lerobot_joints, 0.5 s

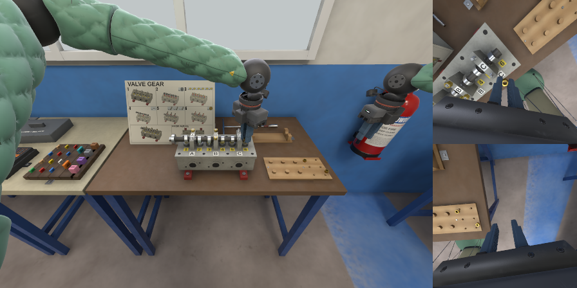R joints -23 115 13 110 108 -71 17, 653 -563 152, 0 0 -100, 14 -99 0, 28. L joints 116 18 -108 113 -71 72 32, 613 -108 176, 0 -1 -100, -82 -57 0, 12. Torso joints 562. Base. Head 0 39. Camera 147 -6 531, 77 0 -64, 0 -100 0
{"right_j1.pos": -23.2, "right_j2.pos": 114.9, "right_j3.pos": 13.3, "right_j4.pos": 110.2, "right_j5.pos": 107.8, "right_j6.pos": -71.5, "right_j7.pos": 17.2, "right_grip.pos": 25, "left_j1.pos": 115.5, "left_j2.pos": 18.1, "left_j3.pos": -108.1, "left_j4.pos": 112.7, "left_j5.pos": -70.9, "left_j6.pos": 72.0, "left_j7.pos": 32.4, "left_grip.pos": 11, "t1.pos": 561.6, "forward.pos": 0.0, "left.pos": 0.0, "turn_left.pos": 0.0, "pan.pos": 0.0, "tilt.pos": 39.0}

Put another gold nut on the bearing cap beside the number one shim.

{"right_j1.pos": -23.3, "right_j2.pos": 114.9, "right_j3.pos": 13.3, "right_j4.pos": 110.1, "right_j5.pos": 107.8, "right_j6.pos": -71.5, "right_j7.pos": 17.1, "right_grip.pos": 25, "left_j1.pos": 119.5, "left_j2.pos": 28.9, "left_j3.pos": -112.4, "left_j4.pos": 117.4, "left_j5.pos": -70.1, "left_j6.pos": 72.4, "left_j7.pos": 46.9, "left_grip.pos": 0, "t1.pos": 561.7, "forward.pos": 0.0, "left.pos": -0.1, "turn_left.pos": 0.0, "pan.pos": 0.0, "tilt.pos": 39.1}
